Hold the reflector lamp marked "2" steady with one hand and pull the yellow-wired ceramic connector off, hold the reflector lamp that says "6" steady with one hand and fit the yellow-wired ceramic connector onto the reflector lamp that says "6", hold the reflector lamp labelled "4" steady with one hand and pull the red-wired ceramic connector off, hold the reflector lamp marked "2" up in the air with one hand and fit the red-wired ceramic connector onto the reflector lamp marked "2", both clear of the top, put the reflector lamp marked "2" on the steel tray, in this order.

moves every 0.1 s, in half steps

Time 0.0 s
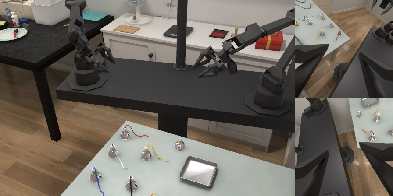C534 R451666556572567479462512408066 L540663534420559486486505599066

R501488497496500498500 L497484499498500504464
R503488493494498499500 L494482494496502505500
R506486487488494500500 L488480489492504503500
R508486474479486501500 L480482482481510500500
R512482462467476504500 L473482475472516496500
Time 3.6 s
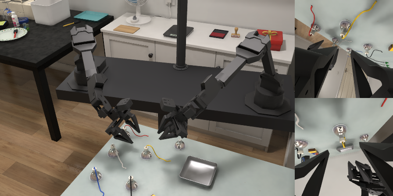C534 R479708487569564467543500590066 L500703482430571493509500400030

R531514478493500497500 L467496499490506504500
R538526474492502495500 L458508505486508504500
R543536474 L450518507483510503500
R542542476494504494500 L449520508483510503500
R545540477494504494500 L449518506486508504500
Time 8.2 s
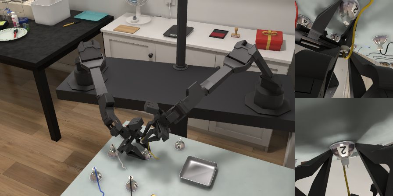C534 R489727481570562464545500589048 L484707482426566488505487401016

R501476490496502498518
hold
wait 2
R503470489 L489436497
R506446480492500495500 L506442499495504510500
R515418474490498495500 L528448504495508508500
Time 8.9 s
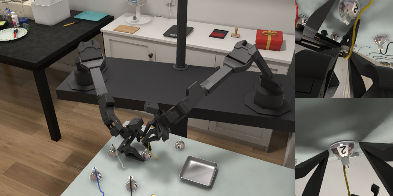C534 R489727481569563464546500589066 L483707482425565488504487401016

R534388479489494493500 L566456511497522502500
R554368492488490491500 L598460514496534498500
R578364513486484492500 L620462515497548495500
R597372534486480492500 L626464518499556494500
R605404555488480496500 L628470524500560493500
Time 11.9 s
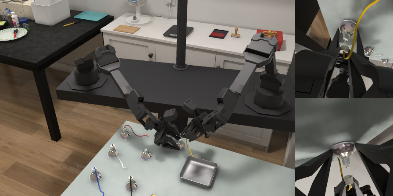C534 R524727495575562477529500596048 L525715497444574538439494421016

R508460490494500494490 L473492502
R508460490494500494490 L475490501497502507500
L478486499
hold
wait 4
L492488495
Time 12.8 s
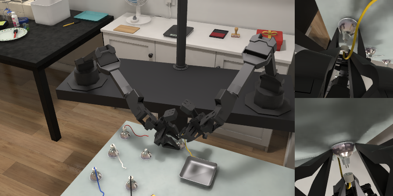C534 R525726495575561477529500596048 L523717498444573538439494421016

L500494496498500504500
L501500494
L502504496
L504506495
L504506495500498500500
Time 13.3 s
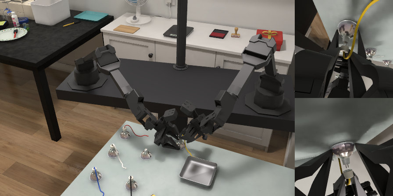C534 R525726495575561477529500596048 L523718498444573538438493422016

L505506497
L507508496499498498500
hold
L507506496
hold
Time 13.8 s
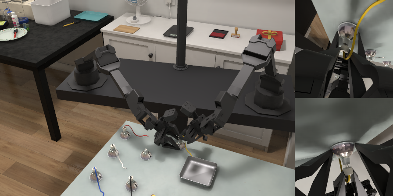C534 R525727495575562477529500596048 L523719498444573538439493421016

hold
L507516500499502498500
R510460489 L508528502498504497500
L512536504499504494500
L516542507499504491500
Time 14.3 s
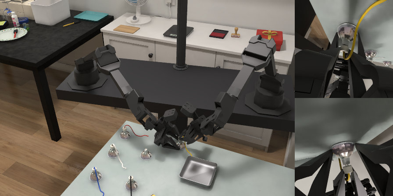C534 R524727495575562477529500596048 L523720498443573538438493422016

L519542507
L521542508500504488500
hold
L520536509
L512520504499502494500
R510460489 L502500499497500499500
R508468490 L491474494496500505500
R506474491495500496500 L484452489493498511500
R506476491 L481446488
L484448489
R509468492495500496500 L488460491495498508500
R510462489494500494500 L492472495497498507500
R510460489 L492474495
hold
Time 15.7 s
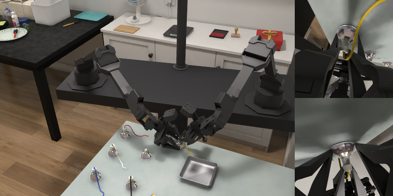C534 R524727494576561477529500596048 L523721498443573538438493422016

hold
R511460488494500494518 L493474497496500505540
L495474496496500505540
L495474496496500505533
hold
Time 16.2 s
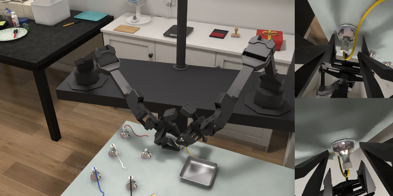C534 R525726494576561477529500596066 L523721498443573538438493422066

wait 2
R503458489 L491470501
R492444484492498495500 L487460506494498506500
R473424484493496497500 L474448519494496506500
R449404482492492498500 L456436532495492508500
R421386483490486499500 L435430543496486509500
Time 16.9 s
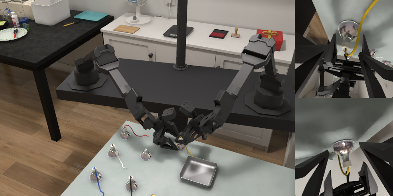C534 R522724495576562480526500597066 L522719500442573536440492420066

R395380490490480499500 L414430544496480512500
R378390500492476498500 L399438542497476511500
R368402511492472498500 L388456539498472508500
R366414519492470498500 L378462535498470508500
R369420527493468497500 L376470532498468508500
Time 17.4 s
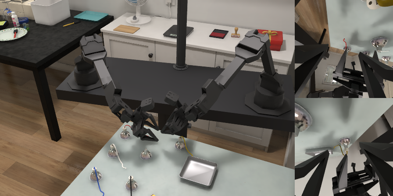C534 R499713497577564492508502600066 L505713508436572526455492411066

R369426532493468497500 L377478529497468507500
R367430533493468497500 L374480524497470507500
R368438534493470497500 L376482520496472509500
R376444535493474497500 L384484518496476509500
R392452534493478497500 L399486515496480509500
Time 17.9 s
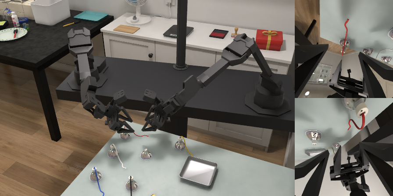C534 R473707504577564509486502599066 L483715514431572512476493403066

R411460531493484497500 L417488511495486508500
R432466528493488497500 L433490506495490508500
R453470520493492497500 L447488502495494508500
R470470512 L458484497495496508500
hold
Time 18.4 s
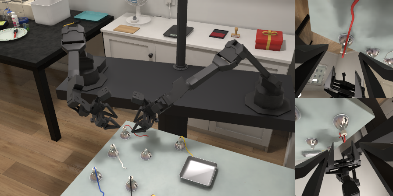C534 R460706510576563516478501598066 L472718516430571506483492402066

hold
hold
hold
R503490501493500497464 L472482501
R509510504496500498500 L461496501498498508500
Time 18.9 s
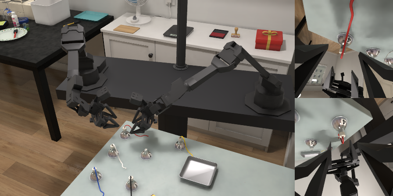C534 R459707511576563516478502597042 L471719515430571506484492402066

R517524504 L448512504
R522530505 L443520507496498509500
R523530507 L445516510495498508500
R522522505 L451508509495498508500
R515510502 L462492507
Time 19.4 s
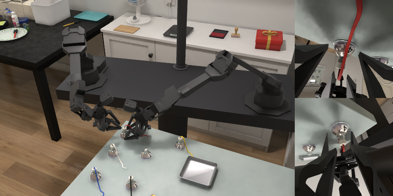C534 R462714512576563516478502598030 L463728516430571504485491401066

hold
hold
hold
R513494502 L485458498498500508460
R518498503497498499500 L485452495498500508460
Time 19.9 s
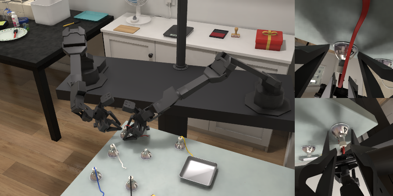C534 R462715512576563516478502598030 L463729516430571504485490402049

R525502506 L485450495498500508460
R528502506 L485450495498500508490
R528502506497500499500 L486450492497498511490
R524500504497500499500 L486450492497498511490
hold
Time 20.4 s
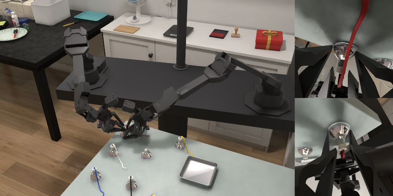C534 R466718514576564516478502598030 L462729516429570504485491402048

hold
hold
L490454495
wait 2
R506484494496500498470
R504478491
R503478489
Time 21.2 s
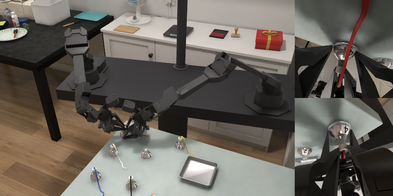C534 R466718514575564516478502597016 L462729517429570504486491401048

R503478489494500499500
R503478489
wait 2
R507458484491502494500 L495472491498500504500
R510440478488502491500 L498488489498498501500
R514426473486502490500 L505502485499498498500
R517416471485504488500 L509514485501498497500
R519408470484504486500 L514524484500500496500
R519404470 L515532486
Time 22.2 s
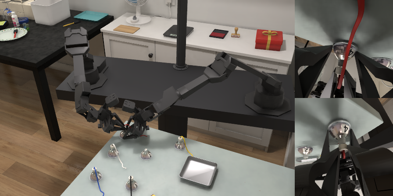C534 R466717513576563515478502598016 L462729516429570503486490401048

R520400471483502487500 L516534488500500493500
R516408473484502489500 L511522491501498494500
R511438484 L501496494500498500500
R509448488490500495500 L491468496499500506500
L489462497500500507500
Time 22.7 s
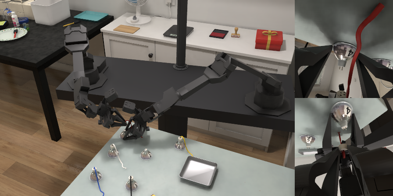C534 R468709510579560512480506598016 L462729515429570503486490401048

hold
hold
hold
L488462496497500507518
hold
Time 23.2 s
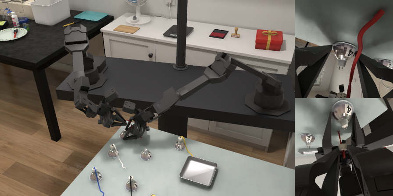C534 R468709510579560512480507598016 L462729516429570504485491401064

hold
L489462493
R508456490 L490460492498498508500
R513456494492504495500 L500446488
R521452496495508496500 L513428483497500511500
R535442495495520496500 L537408468496502509500
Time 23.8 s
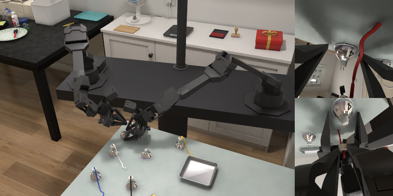C534 R469707510579560510482506598016 L464729516429571505484491402066

R548432489498532497500 L554388447496504509500
R556422480498544497500 L557376418495506510500
R559418470498554497500 L553382396495508508500
R560420463496558498500 L549410385496510505500
R562422459496562498500 L549436385498512504500
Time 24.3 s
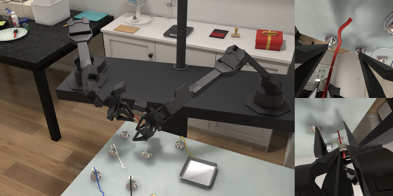C534 R478699505578561486515503599016 L476719502431571509477490403066

R564422458496560498500 L551434388495512508500
R564422458493556497500 L560438395495512508500
R560440463494546499500 L564450413495510508500
R553456467494536499500 L561456432495508508500
R544460473493524497500 L550460455
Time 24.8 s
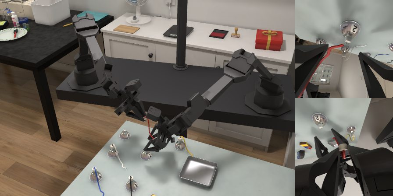C534 R489695499568563462548500588016 L489717485432572514470489405066

R533466477493516497500 L538460474
R523472484 L519456486496502509500
hold
R511474491
hold
L493454493
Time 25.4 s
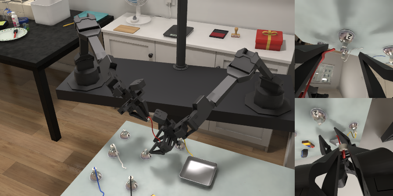C534 R491694497566563459553501585016 L493718483431571515468490406066

L485478498497500507500
L473506505498500504500
L461530505498500501500
L452544506500500500500
L450534503500500500500
L454516498498500501500
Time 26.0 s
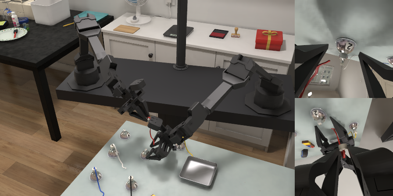C534 R491694497566563459553501585016 L489727484433572516469492405066

L466498495
hold
hold
hold
L482458502495500508500
L482446504495500510500
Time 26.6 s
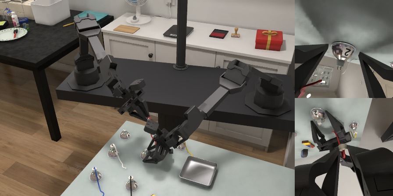C534 R491694497566563459553501585016 L486730484434573516469492405066

L485462507495500508500
L491480508498500504500
L492484510
L492486510499502503500
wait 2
L490474504498502504460
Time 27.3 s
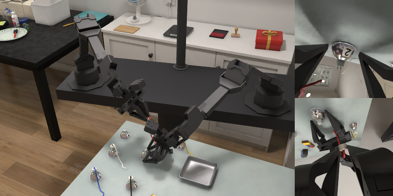C534 R491694497566563459553501585016 L486730484433572515470492405066

L490464499496500505460
L490460499497500507460
L490460499497500507490
L490460499497500507490
L492460498496500505490
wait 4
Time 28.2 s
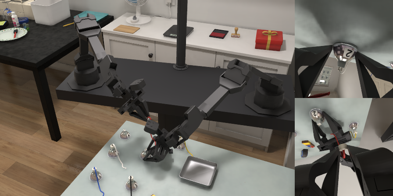C534 R491694497566563459553501585016 L486730484433572515470491405048

R505472478496502498500 L496440498497496511500
R505466462494504499500 L500418500498490515500
R505458447494508499500 L499392506498482520500
R502452438493510497500 L494368506499474522500
R497454431493510497500 L486354504498470515500
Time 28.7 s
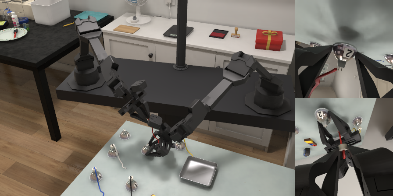C534 R492691491564563456556501583016 L488722485428569509480492402048

R489460429493510497500 L480354505496468509500
R484470437 L478370502493476504500
R484476451 L480392498492486503500
R487476468493504497500 L486416492492492503500
hold
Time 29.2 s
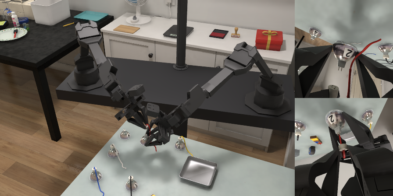C534 R490691483563563454559501581016 L487711485430571500494494400048

hold
R500472488
hold
hold
R500472488 L485434495
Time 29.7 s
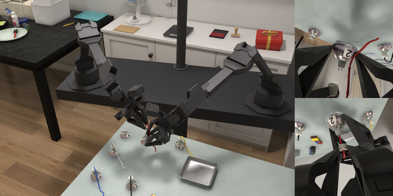C534 R490691483562563454559501581016 L487711485430572499495493400048

R499478487493500497500 L486444497495500510500
R499486484495498496500 L489452497495500508500
R498490482 L489454497
R497490480495498496500 L489456497
R497484483
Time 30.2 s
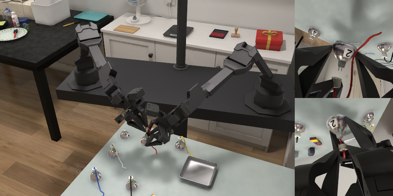C534 R490694482563563455557501582016 L487711485430572499495493400048

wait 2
R500472488
hold
R498482489
R496490490496502498500
R496494490
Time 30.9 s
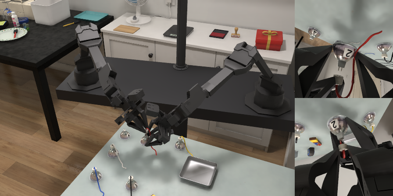C534 R490695481564563455557501582016 L487711485430572499495493400048

R496496493
R495496496
R496498498499502498500
R494502499500500500500
R493508500501500502500
hold
R493508500
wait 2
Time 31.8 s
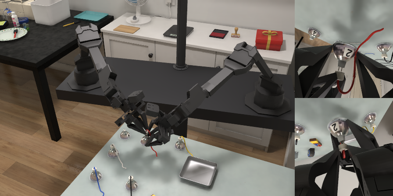C534 R490696481564562455557501582016 L487711485431572499494493400048

R494524501502500503500 L484434493496500512500
R495538503503498505500 L480416491493498516500
R493550504506498506500 L478402488493498519500
R491556508507498507500 L474392485492496521500
R489564509510498508500 L473384486490496522500
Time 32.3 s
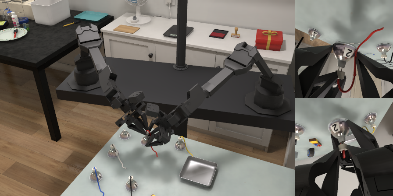C534 R490697481564562455557501582016 L487711484431572499494493400048

R487568510511498510500 L470380486491496524500
R487570513
R487560510 L471382487
R490528506503500505500 L477402489491498520500
R494490501498500501500 L481424493493498516500
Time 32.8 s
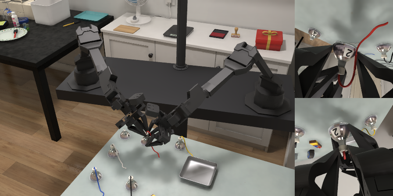C534 R490699481564563455557501582016 L487711484431572499494493400048

R497450495492502495500 L486448497495500510500
R498412489485502491500 L491468501497500507500
R500404488 L494472501498500504500
R500408488
R499430491489502493500 L493466500496500505500
R500450493491502494500 L492460498
R499456494492502495500 L491460496495500508500
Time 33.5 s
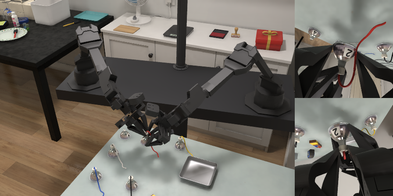C534 R490699481564563455557501582016 L487711485431572499494493400048

hold
L489458497
hold
R499456494492502495517
hold
hold
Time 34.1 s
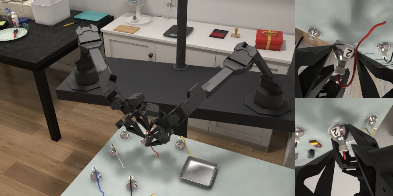C534 R490699481564562455558500582033 L487711484430572499495493400048

hold
R497454495 L493458497
R492448495 L505454490
R483440499494502499500 L525452480495498508500
R471426506497502502500 L558454464494494506500
R461414513499502506500 L588454445493490504500
R455406518501502509500 L611462429493486504500
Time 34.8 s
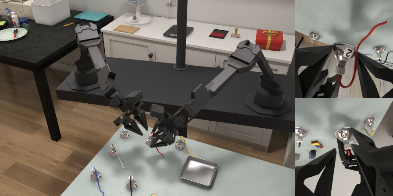C534 R487696483562565456558500582033 L494712483431573498494493400048

R454404524502502511500 L621474422492482503500
R454400524503502512500 L619482422494482501500
R454398524501502513500 L614486425493482500500
R454398524501502513500 L611490429493484500500
R455394523500502512500 L609496433493484500500
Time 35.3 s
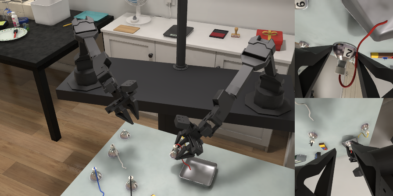C534 R479687489554575462558499581033 L517716469435575491504491400048

R460400523499502510500 L600508438496486500500
R465408519497502507500 L587518446497488499500
R471418513495502503500 L566512459498492501500
R477426509 L545506470498494501500
R485436502492502498500 L524500483
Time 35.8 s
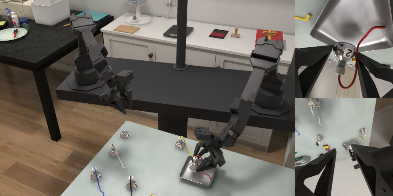C534 R473679493549580466559499581033 L534722460437576486510490401048

R490442499
hold
hold
L503492489
L499498484
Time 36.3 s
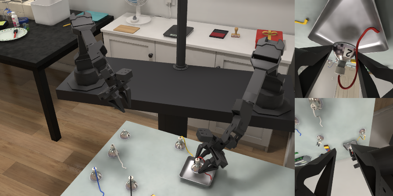C534 R472678494548581466559499581033 L535724460438577486511491401048

L501506483498500501500
L502508480
L501502478497500502500
L499498479
hold
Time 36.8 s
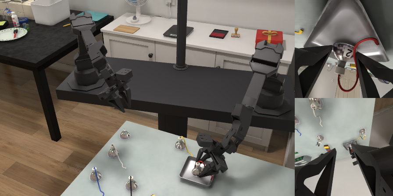C534 R472678494548581466559499581033 L536728459438578488510492401048

L497486480
hold
hold
L499484484496498500518
hold
hold
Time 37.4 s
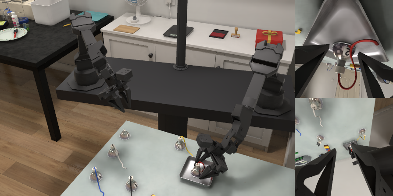C534 R472678494548581466559499581033 L536729459439578488510492401066

hold
L500478486
L514452492
L532422499496498498500
L560392513497496488500
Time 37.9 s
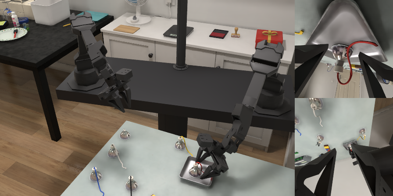C534 R472678494548581466559499581033 L538727460440579488510493401066

L580372526496496479500
L595372540497498472500
L601382546495500470500
L591402537496500474500
L572424526496498482500
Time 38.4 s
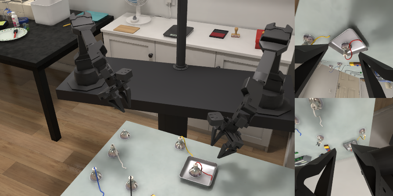C534 R472678494549581466559499581033 L554709467455589489510492401066

L546446514
hold
hold
hold
hold
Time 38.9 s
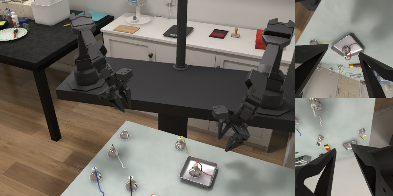C534 R472678494549581466559499581033 L560705470460591489510492401066

hold
hold
hold
hold
hold
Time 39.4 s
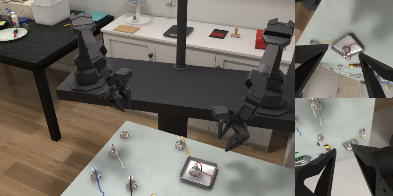C534 R472678494549580466559499581033 L560705470460591489510492401066

hold
